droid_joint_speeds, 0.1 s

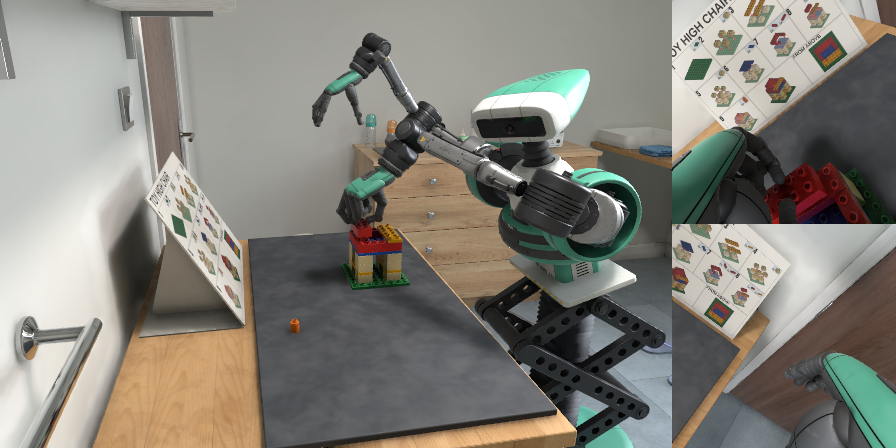R joints 142 54 -76 88 -92 102 -147, 541 -278 310, 0 -1 -100, 100 0 0, 96, tips 15 -12 123, 21 106 124, 4 106 125, -13 107 122, -28 104 102. L joints 131 42 -90 108 79 -85 66, 561 89 135, 0 -1 -100, -100 0 0, 8, tips 17 -31 107, 18 -62 108, 7 -45 63, -10 -43 56, -22 -42 51. Torso joints 124. Base. Camera 804 1152 513, -16 -93 -32, -98 18 -1

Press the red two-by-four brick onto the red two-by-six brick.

[0.00, 0.00, 0.00, 0.00, 0.00, 0.00, 0.00, 0.00, 0.000, 0.000, 0.000, 0.000, 0.000, 0.000, 0.000, 0.000, 0.000, 0.000, 0.000, 0.000, 0.000, 0.000, 0.000, -0.03, 0.02, 0.00, 0.03, -0.02, 0.05, -0.05, 1.00, 0.000, 0.000, 0.000, 0.000, 0.000, 0.000, 0.000, 0.000, 0.000, 0.000, 0.000, 0.000, 0.000, 0.000, 0.000, 0.000, 0.000, 0.000, 0.00]
